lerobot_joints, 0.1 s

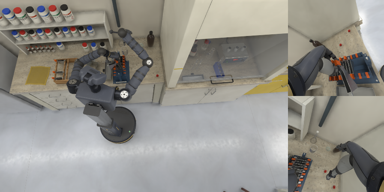R joints 106 28 -70 85 -109 98 -128, 599 -118 478, 0 0 -100, 100 0 0, 96, tips 15 -12 123, 21 106 124, 4 106 125, -13 107 122, -28 104 102. L joints 65 20 -53 111 64 -88 16, 468 -29 277, 0 0 -100, -50 87 1, 7, tips 15 -32 124, 15 -63 125, 7 -45 65, -10 -43 57, -22 -41 52. Torso joints 839. Base. Camera -382 -475 1690, 35 7 -93, 18 -98 -1
{"right_j1.pos": 106.4, "right_j2.pos": 28.3, "right_j3.pos": -69.5, "right_j4.pos": 85.2, "right_j5.pos": -109.0, "right_j6.pos": 98.3, "right_j7.pos": -127.8, "right_grip.pos": 100, "right_thumb_x.pos": 14.9, "right_thumb_y.pos": -12.0, "right_thumb_z.pos": 123.1, "right_index_x.pos": 21.1, "right_index_y.pos": 105.6, "right_index_z.pos": 124.2, "right_middle_x.pos": 4.0, "right_middle_y.pos": 106.3, "right_middle_z.pos": 125.3, "right_ring_x.pos": -12.5, "right_ring_y.pos": 106.7, "right_ring_z.pos": 121.6, "right_little_x.pos": -28.2, "right_little_y.pos": 104.4, "right_little_z.pos": 102.2, "left_j1.pos": 65.4, "left_j2.pos": 20.1, "left_j3.pos": -53.2, "left_j4.pos": 111.4, "left_j5.pos": 64.3, "left_j6.pos": -87.8, "left_j7.pos": 16.3, "left_grip.pos": 8, "left_thumb_x.pos": 15.3, "left_thumb_y.pos": -31.7, "left_thumb_z.pos": 124.1, "left_index_x.pos": 15.2, "left_index_y.pos": -63.3, "left_index_z.pos": 125.2, "left_middle_x.pos": 7.0, "left_middle_y.pos": -44.7, "left_middle_z.pos": 64.7, "left_ring_x.pos": -10.2, "left_ring_y.pos": -42.6, "left_ring_z.pos": 57.2, "left_little_x.pos": -21.7, "left_little_y.pos": -41.3, "left_little_z.pos": 52.3, "t1.pos": 838.7, "forward.pos": 0.0, "left.pos": 0.0, "turn_left.pos": 0.0}

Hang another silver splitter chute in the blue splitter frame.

{"right_j1.pos": 106.5, "right_j2.pos": 28.3, "right_j3.pos": -69.5, "right_j4.pos": 85.2, "right_j5.pos": -109.0, "right_j6.pos": 98.4, "right_j7.pos": -127.7, "right_grip.pos": 100, "right_thumb_x.pos": 14.9, "right_thumb_y.pos": -12.0, "right_thumb_z.pos": 123.1, "right_index_x.pos": 21.1, "right_index_y.pos": 105.6, "right_index_z.pos": 124.3, "right_middle_x.pos": 3.9, "right_middle_y.pos": 106.3, "right_middle_z.pos": 125.3, "right_ring_x.pos": -12.6, "right_ring_y.pos": 106.7, "right_ring_z.pos": 121.6, "right_little_x.pos": -28.2, "right_little_y.pos": 104.3, "right_little_z.pos": 102.2, "left_j1.pos": 67.2, "left_j2.pos": 13.2, "left_j3.pos": -55.1, "left_j4.pos": 105.3, "left_j5.pos": 67.6, "left_j6.pos": -86.0, "left_j7.pos": 8.5, "left_grip.pos": 0, "left_thumb_x.pos": 15.7, "left_thumb_y.pos": -39.7, "left_thumb_z.pos": 121.8, "left_index_x.pos": 16.0, "left_index_y.pos": -57.1, "left_index_z.pos": 123.8, "left_middle_x.pos": 6.9, "left_middle_y.pos": -44.7, "left_middle_z.pos": 64.7, "left_ring_x.pos": -10.5, "left_ring_y.pos": -42.0, "left_ring_z.pos": 57.8, "left_little_x.pos": -21.2, "left_little_y.pos": -40.9, "left_little_z.pos": 52.6, "t1.pos": 838.7, "forward.pos": 0.0, "left.pos": 0.0, "turn_left.pos": 0.0}
